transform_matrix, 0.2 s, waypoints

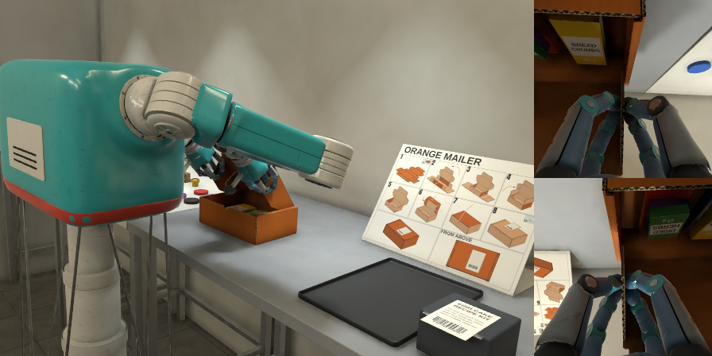R 440 -125 148, 71 0 -70, 52 68 52, 2, tips 0 -7 122, 8 0 122, 0 8 121, -7 0 122. L 443 98 146, 70 0 -71, -52 68 -51, 2, tips 0 6 121, 8 0 121, 0 -9 121, -6 0 122. Base. Camera -454 -991 448, 70 68 -21, 71 -71 4
right matrix: -0.476 0.519 0.710 0.440 0.736 0.677 0.000 -0.125 -0.481 0.523 -0.704 0.148; gripper: 0.002; thumb: 0.000 -0.007 0.122; index: 0.008 0.000 0.122; middle: 0.000 0.008 0.121; ring: -0.007 0.000 0.122
left matrix: -0.485 -0.519 0.704 0.443 -0.729 0.684 0.003 0.098 -0.483 -0.512 -0.710 0.146; gripper: 0.002; thumb: 0.000 0.006 0.121; index: 0.008 0.000 0.121; middle: 0.000 -0.009 0.121; ring: -0.006 0.000 0.122
base: 0.000 0.000 0.000

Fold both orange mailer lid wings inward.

right matrix: -0.473 0.458 0.753 0.435 0.699 0.715 0.004 -0.127 -0.536 0.528 -0.658 0.140; gripper: 0.000; thumb: 0.000 0.007 0.112; index: -0.012 -0.001 0.109; middle: 0.000 -0.007 0.112; ring: 0.012 -0.001 0.109
left matrix: -0.474 -0.461 0.750 0.438 -0.696 0.718 0.001 0.100 -0.539 -0.521 -0.662 0.139; gripper: 0.000; thumb: 0.000 -0.013 0.107; index: -0.017 0.003 0.102; middle: -0.001 0.018 0.099; ring: 0.025 0.002 0.095
